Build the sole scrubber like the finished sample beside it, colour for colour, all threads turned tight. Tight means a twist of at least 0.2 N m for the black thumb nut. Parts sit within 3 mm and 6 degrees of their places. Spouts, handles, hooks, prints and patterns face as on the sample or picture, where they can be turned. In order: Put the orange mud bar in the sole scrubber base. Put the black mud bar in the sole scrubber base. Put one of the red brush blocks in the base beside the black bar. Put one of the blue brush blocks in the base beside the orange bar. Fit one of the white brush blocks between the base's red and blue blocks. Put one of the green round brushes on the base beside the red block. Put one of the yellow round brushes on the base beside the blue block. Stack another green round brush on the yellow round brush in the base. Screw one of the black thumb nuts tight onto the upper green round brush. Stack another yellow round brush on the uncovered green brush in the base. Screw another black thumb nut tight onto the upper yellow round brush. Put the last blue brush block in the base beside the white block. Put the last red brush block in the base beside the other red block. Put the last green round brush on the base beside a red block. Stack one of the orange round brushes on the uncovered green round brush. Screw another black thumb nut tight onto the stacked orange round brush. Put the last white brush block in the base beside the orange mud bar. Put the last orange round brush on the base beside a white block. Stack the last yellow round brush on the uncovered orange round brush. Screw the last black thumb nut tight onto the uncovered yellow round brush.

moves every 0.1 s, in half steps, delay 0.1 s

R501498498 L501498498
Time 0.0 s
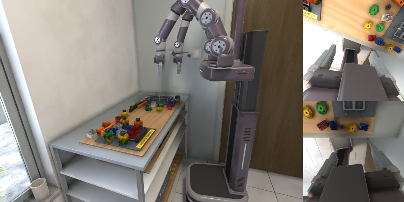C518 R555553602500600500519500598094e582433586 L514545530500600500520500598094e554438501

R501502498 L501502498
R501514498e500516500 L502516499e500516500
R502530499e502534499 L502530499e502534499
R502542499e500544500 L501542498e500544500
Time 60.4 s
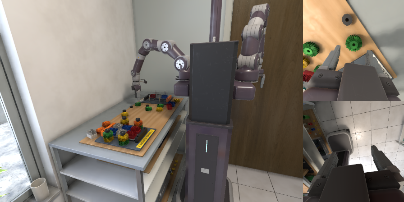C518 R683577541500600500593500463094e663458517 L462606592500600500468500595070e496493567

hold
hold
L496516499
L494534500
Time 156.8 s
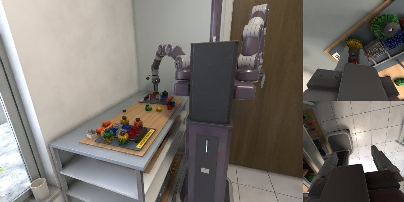C518 R683577541500600500593500463094e662458517 L505602648500600501525501403027e524503596

L499498496500602500500
L499498498500602500500
L499498498500602500500
L499498498500596500500
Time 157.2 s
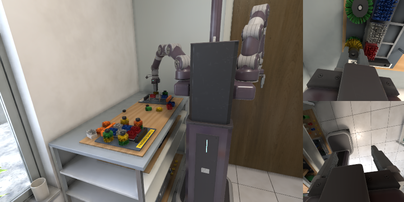C518 R683577541500600500593500463094e662458517 L505602648500600501449501414027e524503596

L499498498500558500500
L499498498500520500500
hold
hold
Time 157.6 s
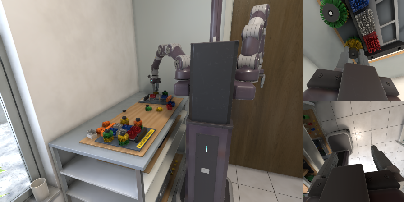C518 R683577541500600500593500463094e662458517 L505602648500600501416501446027e524503596

L499498498500500500510
hold
hold
hold
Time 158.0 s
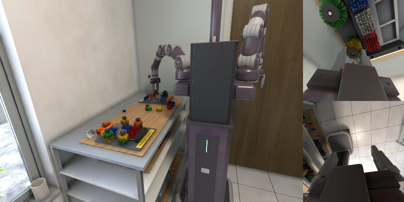C518 R683577541500600500593500463094e662458517 L504602648500600501416501446037e524504596

L501498498500492500500
L501498498500456500500
L499496498500418500500
L499496498500400500500
